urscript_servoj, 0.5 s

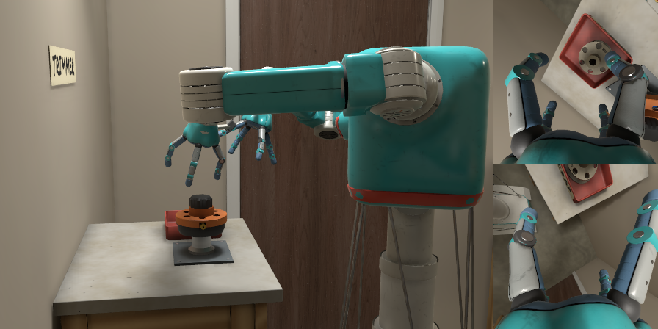R joints 45 49 -30 124 -112 94 -70, 432 -181 168, 29 32 -90, 72 -70 -1, 126, tips 0 -73 123, 96 0 108, 0 73 123, -97 0 108. L joints 82 31 -69 95 -111 78 -83, 504 18 156, 33 -18 -93, -92 -30 -27, 104, tips 0 60 124, 57 0 124, 0 -58 124, -70 0 124. Torso joints 513. Base. Camera 19 1260 388, 27 -95 -16, -96 -27 0
servoj([0.7875, 0.8550, -0.5221, 2.1634, -1.9484, 1.6328, -1.2208]) # right
rq_move(0) # right
set_thumb([0.000, -0.073, 0.123]) # right
set_index([0.096, 0.000, 0.108]) # right
set_middle([0.000, 0.073, 0.123]) # right
set_ring([-0.097, 0.000, 0.108]) # right
servoj([1.4290, 0.5430, -1.2127, 1.6600, -1.9416, 1.3662, -1.4554]) # left
rq_move(44) # left
set_thumb([0.000, 0.060, 0.124]) # left
set_index([0.057, 0.000, 0.124]) # left
set_middle([0.000, -0.058, 0.124]) # left
set_ring([-0.070, 0.000, 0.124]) # left
set_torso([0.513])
set_base([0.000, 0.000, 0.0000])

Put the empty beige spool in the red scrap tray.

set_thumb([0.000, -0.072, 0.123]) # right
set_index([0.096, 0.000, 0.109]) # right
set_middle([0.000, 0.072, 0.123]) # right
set_ring([-0.097, 0.000, 0.109]) # right
servoj([1.5064, 0.6214, -1.1423, 1.7503, -1.8876, 1.4212, -1.4296]) # left
rq_move(0) # left
set_thumb([0.000, 0.073, 0.124]) # left
set_index([0.072, 0.000, 0.123]) # left
set_middle([0.000, -0.072, 0.123]) # left
set_ring([-0.073, 0.000, 0.123]) # left
